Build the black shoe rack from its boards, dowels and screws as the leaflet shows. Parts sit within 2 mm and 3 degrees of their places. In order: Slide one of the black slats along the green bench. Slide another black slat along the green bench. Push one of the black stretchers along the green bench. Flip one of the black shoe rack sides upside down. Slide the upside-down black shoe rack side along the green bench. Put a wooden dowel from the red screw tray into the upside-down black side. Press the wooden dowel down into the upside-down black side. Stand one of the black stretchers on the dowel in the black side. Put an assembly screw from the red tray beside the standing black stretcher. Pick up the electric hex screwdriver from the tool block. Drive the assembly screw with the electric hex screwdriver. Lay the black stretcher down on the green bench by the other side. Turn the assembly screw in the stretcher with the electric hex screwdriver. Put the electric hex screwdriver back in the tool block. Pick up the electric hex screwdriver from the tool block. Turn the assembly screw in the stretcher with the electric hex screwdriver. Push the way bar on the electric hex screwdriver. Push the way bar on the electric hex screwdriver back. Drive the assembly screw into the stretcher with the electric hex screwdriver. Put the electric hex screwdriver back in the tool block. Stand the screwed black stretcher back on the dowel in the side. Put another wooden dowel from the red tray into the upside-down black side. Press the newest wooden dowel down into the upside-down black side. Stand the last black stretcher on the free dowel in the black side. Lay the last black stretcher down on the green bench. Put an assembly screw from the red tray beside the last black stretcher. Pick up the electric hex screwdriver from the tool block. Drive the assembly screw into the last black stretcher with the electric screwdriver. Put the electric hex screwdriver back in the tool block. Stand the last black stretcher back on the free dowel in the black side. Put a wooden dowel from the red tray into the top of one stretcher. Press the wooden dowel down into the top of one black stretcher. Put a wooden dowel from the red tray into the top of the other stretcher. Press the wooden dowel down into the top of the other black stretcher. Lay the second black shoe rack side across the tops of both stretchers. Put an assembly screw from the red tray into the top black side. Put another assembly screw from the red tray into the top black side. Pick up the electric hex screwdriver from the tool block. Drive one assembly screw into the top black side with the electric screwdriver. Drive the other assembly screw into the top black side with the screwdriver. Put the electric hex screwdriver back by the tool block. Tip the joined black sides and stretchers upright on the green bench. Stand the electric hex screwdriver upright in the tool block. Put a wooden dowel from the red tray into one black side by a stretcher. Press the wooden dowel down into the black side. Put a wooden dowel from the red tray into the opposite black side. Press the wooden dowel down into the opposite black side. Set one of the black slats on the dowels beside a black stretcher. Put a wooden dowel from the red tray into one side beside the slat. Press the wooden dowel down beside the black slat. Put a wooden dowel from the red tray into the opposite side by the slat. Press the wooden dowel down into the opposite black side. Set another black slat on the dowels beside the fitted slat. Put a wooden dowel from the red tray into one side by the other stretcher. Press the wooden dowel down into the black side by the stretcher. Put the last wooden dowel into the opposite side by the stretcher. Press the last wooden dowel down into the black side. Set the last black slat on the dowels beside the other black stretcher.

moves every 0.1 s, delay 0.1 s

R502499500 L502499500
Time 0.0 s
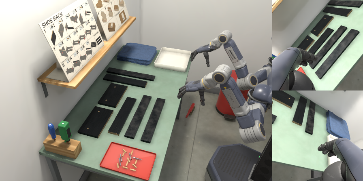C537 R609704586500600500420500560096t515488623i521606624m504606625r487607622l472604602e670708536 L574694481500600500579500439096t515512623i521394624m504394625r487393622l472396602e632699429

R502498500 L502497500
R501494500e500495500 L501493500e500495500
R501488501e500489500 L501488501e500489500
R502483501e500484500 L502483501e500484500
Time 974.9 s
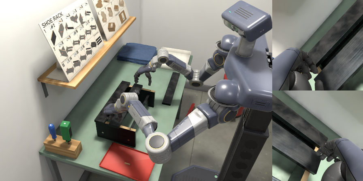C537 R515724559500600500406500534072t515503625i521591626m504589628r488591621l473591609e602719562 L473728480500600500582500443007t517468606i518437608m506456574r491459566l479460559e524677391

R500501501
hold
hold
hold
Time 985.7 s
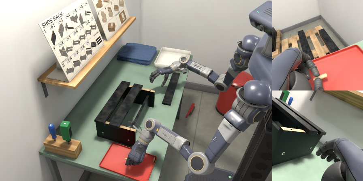C537 R541745584455586475415451484072t515503625i521591626m504591626r488591621l473591609e644724556 L492762439464593513535501594000t518464606i519446608m506456567r490458560l478460554e570713398

L505459514494506502500e485487501
L506454517493507502500t500497499i501503499e482485504
L506450518493508502500r500500499l501500499e480483506
L507450520492509502500t500496498i501504498m500500499r500500498e479481508
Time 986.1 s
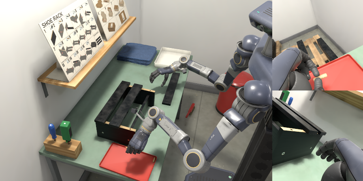C537 R541745584455586475415450484072t515503625i521591626m504591626r488591621l473591609e644724556 L494744445463592508543510590000t518464606i519446608m506456567r490458560l478460554e564707398

L507452523490510503500i500505497m500500498r500499497l500499498e478479512
L508463524489511504500t500495498m500500497e480480513
L508477525488513504500i501505497r500499498l500499498
L508489525487513504500i501506497m500499498
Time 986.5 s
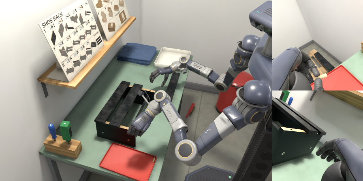C537 R541745584455586475415450484072t515503625i521591626m504591626r488591621l473591609e644724556 L496725454459591500555525580000t518464606i519446608m506456565r490458558l478459553e555698402

L508497524487513504500t500496498i501504498
L508500523488514504500t500498499i501503499m500500501l500500501
L508501523488514504500m500501502r500501502l500501502e492491512
L508500523487513504500m500501503
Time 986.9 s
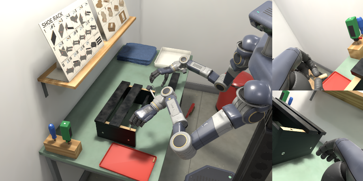C537 R541745584455586475415451484072t515503625i521591626m504591626r488591621l473591609e644724556 L499722465453588492568542560000t518464606i519446608m506455564r490457557l478458551e551695408

L508500523487513504500r500501502l501501502
L508501524488514504500
L508500523488514504500
L508500522488513504500e493489515
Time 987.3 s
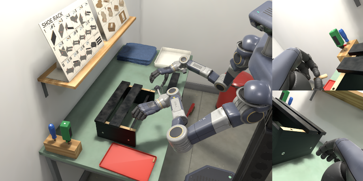C537 R541745584455586475415450484072t515503625i521591626m504591626r488591621l473591609e644724556 L502722475445582485575556536000t518464606i519446608m506456566r490458559l479460554e548691414

L508501523488513504500
L508500523488514504500
L509500523487514504500
L509500522487514504500
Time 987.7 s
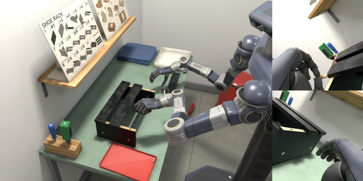C537 R541745584455586475415450484072t515503625i521591626m504591626r488591621l473591609e644724556 L505722486437575482575565508000t518464606i519446608m506456567r490458559l479460554e545687421

L508500522488513504500
L508501522488513504500e496488515
L508501522488514504500
L508500522488514504500
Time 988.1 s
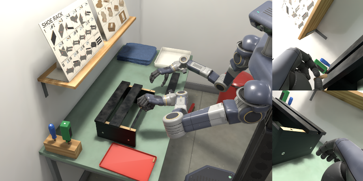C537 R541745584455586475415450484072t515503625i521591626m504591626r488591621l473591609e644724556 L508722496429568482570569480000t518464606i519446608m506456567r490458559l479460554e544683428

L508500522487513504500
L508500522487513504500
L508500522488514504500
L508500522488514504500e498486512
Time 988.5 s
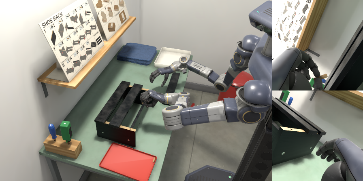C537 R541745584455586475415450484072t515503625i521591626m504591626r488591621l473591609e644724556 L511722507421560484559566453000t518464606i519446608m506456567r490458559l479460554e543679433

L508501521488514504500e498484513
L508500521487513504500e499487512
L508500521487513504500e500489511
L508500522488514503500e500487510
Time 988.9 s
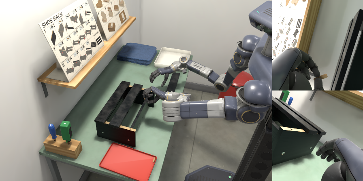C537 R541745584455586475415450484072t515503625i521591626m504591626r488591621l473591609e644724556 L514722517415552490543558430000t518464606i519446608m506456567r490458559l479460554e542673439

L508500521488514503500i500503498m500500501r500500501
L508500521487513504500
L507500521487513504500
L507500521488514504500
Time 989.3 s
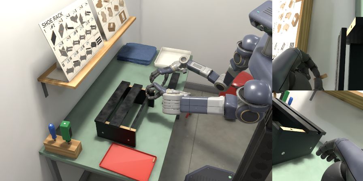C537 R541745584455586475415450484072t515503625i521591626m504591626r488591621l473591609e644724556 L517723527411546499524544413000t518464606i519446608m506456567r490459560l479460554e543668444

L507499521488514504500e501483509
L508500521488514504500e503484513
L508502522488513503500e502495507
L509507524487513503500e503502508
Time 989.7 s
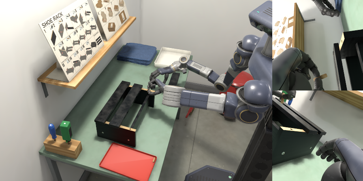C537 R541745584455586475415450484072t515503625i521591626m504591626r488591621l473591609e644724556 L520723538409540509502527404000t518464606i519446608m506456567r490458560l479460554e543661449

L509512526488513503500t501497499r499500499e505501513
L508513526490512503500t501496498i501504497m500500499l500500499e507503517
L508514523491510503500t501495498m500500498r500499498l500499498e506510511
L506511515494507502500i501505497m500500497r500499498e504512506
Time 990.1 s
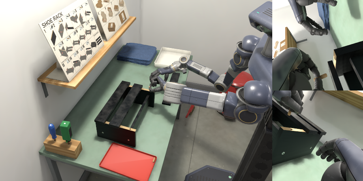C537 R541745584455586475414451484072t515503625i521591626m504591626r488591621l473591609e644725556 L523727550410538519483508402000t518464606i519446608m506456567r490459560l479460554e546662454

L503505506r500499498l500499498
Lm500499498r500499498
Lt500497499i500503498
Lt500498499m500500501r500500501l501501501
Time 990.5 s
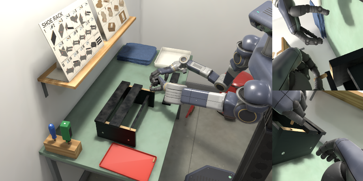C537 R541745584455586475415450484072t515503625i521591626m504591626r488591621l473591609e644724556 L525731555410538522477503403000t518464606i519446608m507456564r490457557l478459552e547665456

Lm500501503r500501502l501501502
Lr500501503
L500499498m500500502l500500502
hold
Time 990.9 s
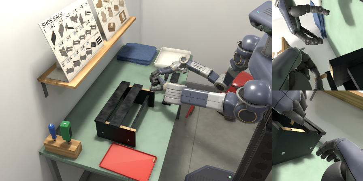C537 R541745584455586475415450484072t515503625i521591626m504591626r488591621l473591609e644724556 L525731555410538522477503403000t518464606i519446608m507456566r490458559l479459553e547665456

hold
hold
L502503503498502501500
L503505507497503501500
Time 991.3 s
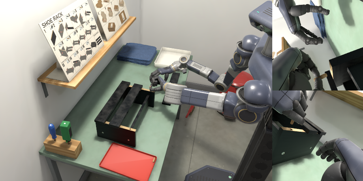C537 R541745584455586475415450484072t515503625i521591626m504591626r488591621l473591609e644724556 L525731555410538522477502403000t518464606i519446608m507456567r490458560l478459554e547665456

L503504505
L502501501499501500500
L501499499500501500500
hold
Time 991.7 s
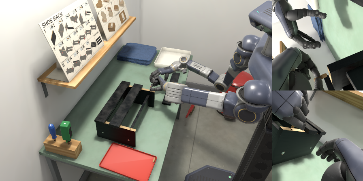C537 R541745585455586475415450484072t515503625i521591626m504591626r488591621l473591609e644724556 L525732557411538524474499403000t518464606i519446608m507456567r490458560l478459554e548665458

L501499498
hold
L500501498500500501500
L499503497
hold
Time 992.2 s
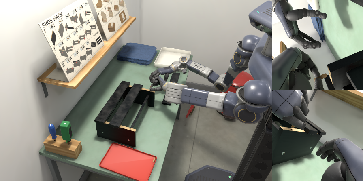C537 R541745584455586475415450484072t515503625i521591626m504591626r488591621l473591609e644724556 L525732557410537524474499404000t518464606i519446608m507456567r490458560l478459554e548666457

hold
L501499499
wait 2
L501500499500500501500
L501501500
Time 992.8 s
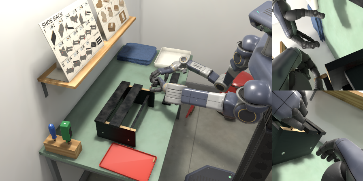C537 R541745584455586475415450484072t515503625i521591626m504591626r488591621l473591609e644724556 L525733556410537524474499404000t518464606i519446608m507456567r490458560l478459554e548666457

L501502500
L500502499
L500503498
L500503498
